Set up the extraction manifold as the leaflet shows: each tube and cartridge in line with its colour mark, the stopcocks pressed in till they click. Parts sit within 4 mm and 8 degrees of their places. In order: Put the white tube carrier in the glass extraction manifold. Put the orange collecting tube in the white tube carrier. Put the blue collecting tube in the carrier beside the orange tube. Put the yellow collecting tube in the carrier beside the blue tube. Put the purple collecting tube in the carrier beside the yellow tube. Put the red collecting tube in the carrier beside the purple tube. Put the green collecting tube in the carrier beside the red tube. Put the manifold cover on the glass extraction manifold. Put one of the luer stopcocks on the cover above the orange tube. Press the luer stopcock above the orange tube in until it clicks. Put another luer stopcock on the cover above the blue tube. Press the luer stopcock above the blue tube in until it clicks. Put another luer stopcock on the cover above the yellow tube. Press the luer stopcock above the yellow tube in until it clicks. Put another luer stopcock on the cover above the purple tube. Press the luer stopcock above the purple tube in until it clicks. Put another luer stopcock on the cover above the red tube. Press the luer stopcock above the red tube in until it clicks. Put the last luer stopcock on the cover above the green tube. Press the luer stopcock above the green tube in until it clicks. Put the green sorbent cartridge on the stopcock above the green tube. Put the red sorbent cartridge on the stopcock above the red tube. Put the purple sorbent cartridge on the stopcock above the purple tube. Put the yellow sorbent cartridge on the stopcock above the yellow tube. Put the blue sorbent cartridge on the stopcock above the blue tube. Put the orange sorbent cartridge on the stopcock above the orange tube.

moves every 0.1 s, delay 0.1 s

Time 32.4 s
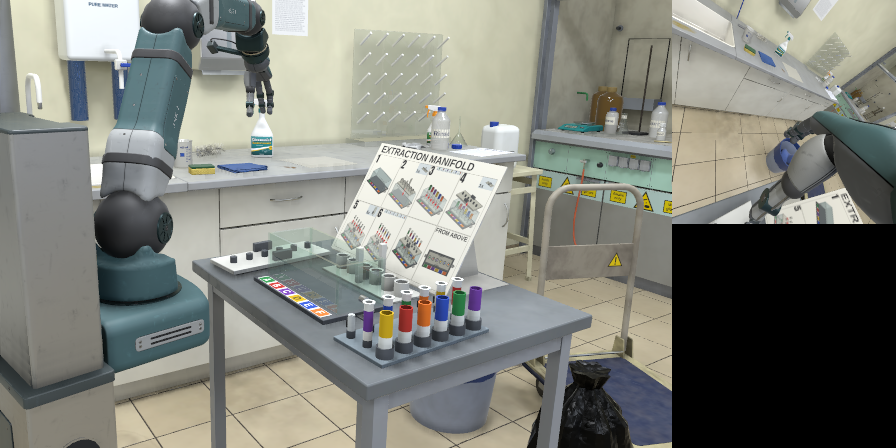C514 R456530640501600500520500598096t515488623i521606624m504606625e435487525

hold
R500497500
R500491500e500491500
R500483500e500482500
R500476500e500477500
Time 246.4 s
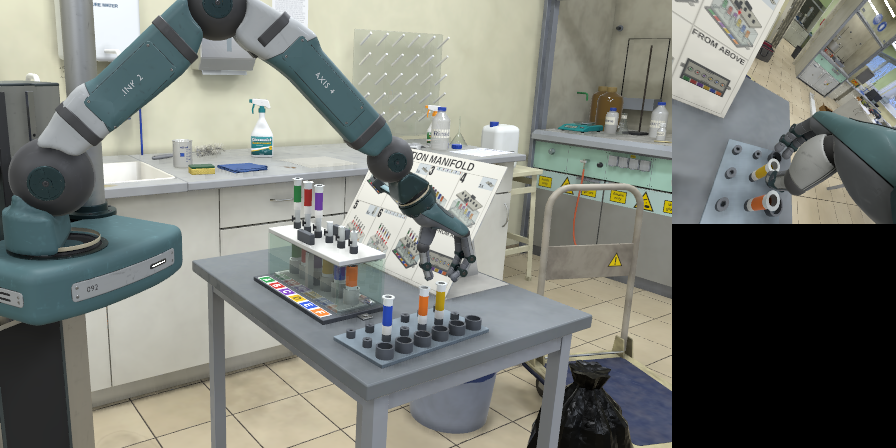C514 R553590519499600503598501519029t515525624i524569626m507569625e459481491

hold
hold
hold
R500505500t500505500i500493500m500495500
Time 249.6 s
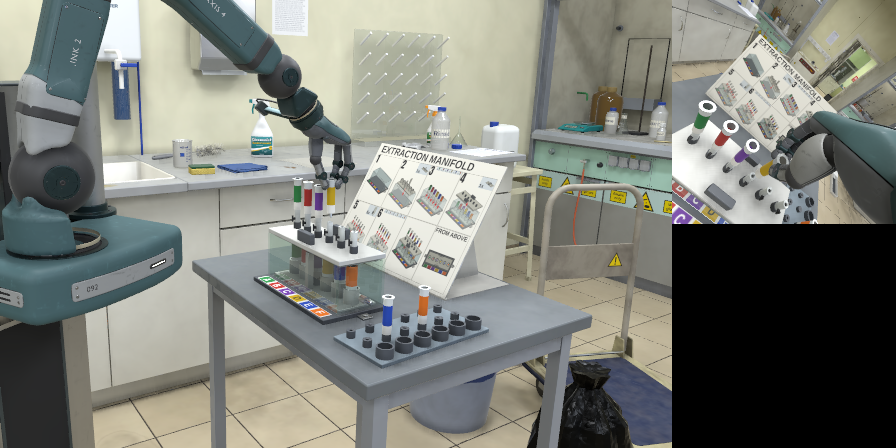C514 R502556555504600505582494557007t515535624i524555625m506557625e418460488

hold
R500502501499500501500
R500505501499499502500
R500507501499499501500
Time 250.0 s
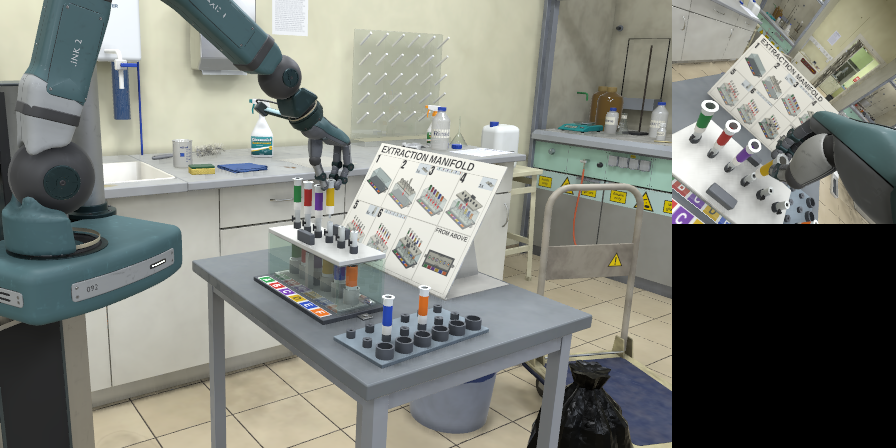C514 R502557555504600504581495558007t515535624i524555625m506557625e418460489

R500507501
R500505500
hold
hold
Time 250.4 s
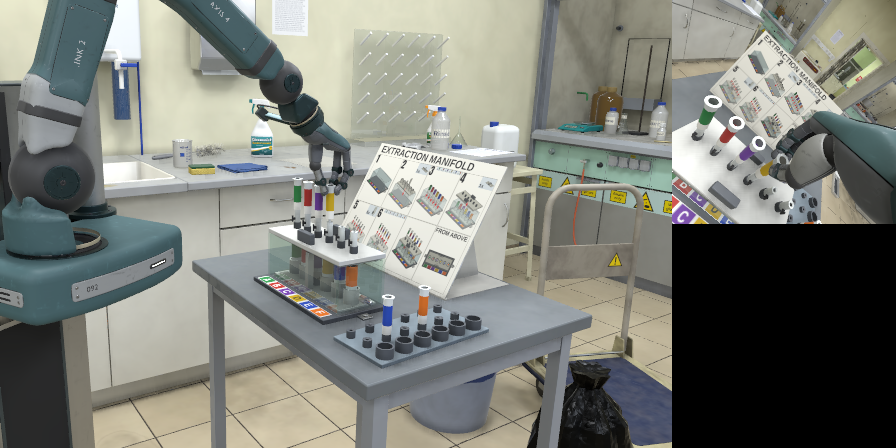C514 R502560556503600503581496559006t515535624i524555625m506557625e419460490

Rt500509497i499494498m500495498
Rt500503499i500498499m500498499
Rt500499500i500501500m500501500
Rt500497500i500504500m500503500
Rt500495500i500505500m500505500
Rt500489500i500514500m500512500
Rt500492500i500512500
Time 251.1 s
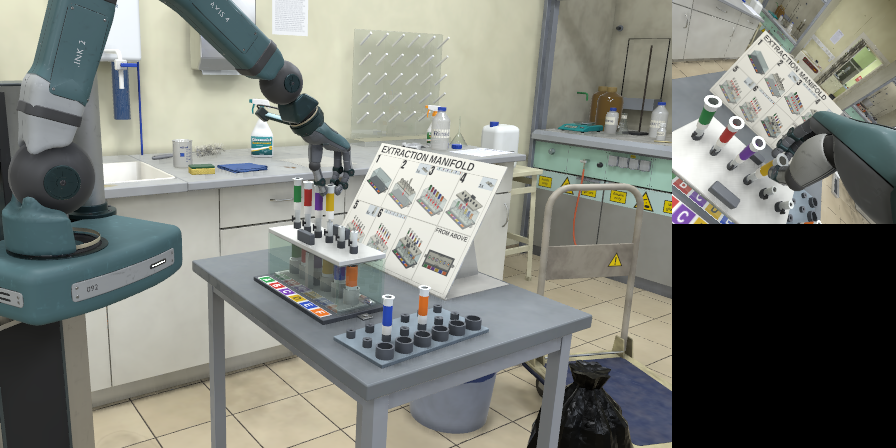C514 R502560556503600503581496559013t515532624i524558625m506560625e419460490

Rt500496500i500508500m500506500
hold
hold
R500499500
R500494500
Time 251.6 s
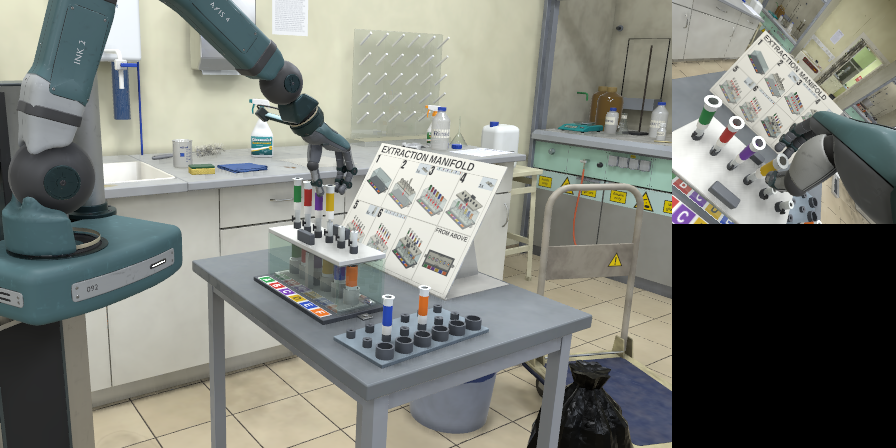C514 R502560556503600503581496559030t515525624i524569625m506569625e420460490

R500488500499500501500
R498486498
R495487496498500502500
R491491493498499502500
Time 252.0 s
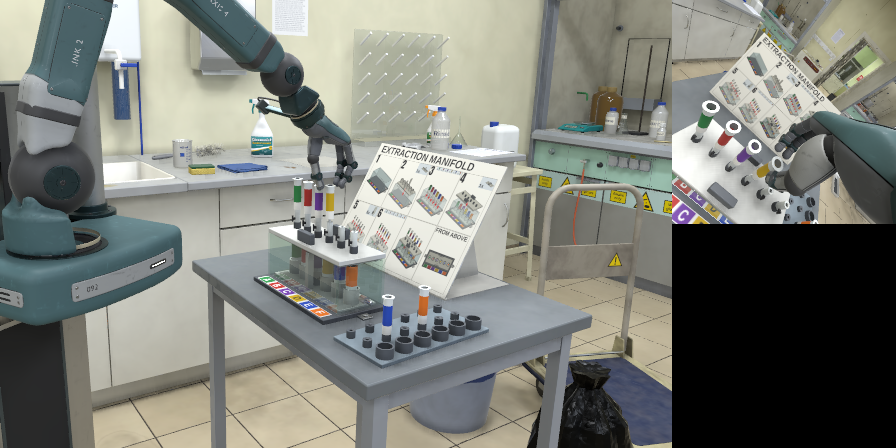C514 R502556555502600502581497559030t515525624i524569625m506569625e418460489

R488495491498499502500
R491499494
R496500498
hold
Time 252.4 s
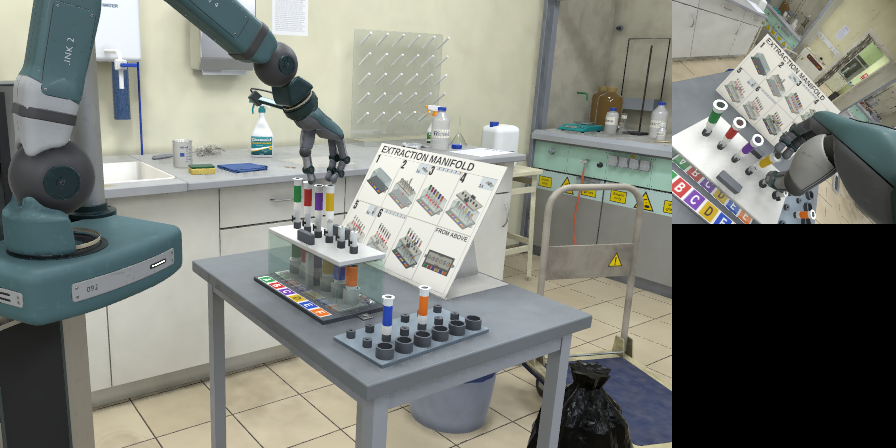C514 R498553552500600500580500560030t515525624i524569625m506569625e414459486

hold
R500502499
R500504498
R500508499
